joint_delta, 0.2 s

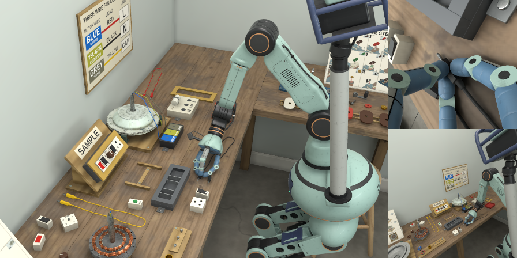R joints 3 27 129 85 52 17, 363 175 790, 11 77 -63, -9 -62 -78, 8, tips 0 -13 147, 12 -1 144, -11 -1 145. Torso joints 158. Base. Camera 86 1452 1894, 20 -80 -57, -96 -26 3

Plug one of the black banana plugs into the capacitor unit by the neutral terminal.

R497505498505496496492t500507497i493503499m508503497 B500500500
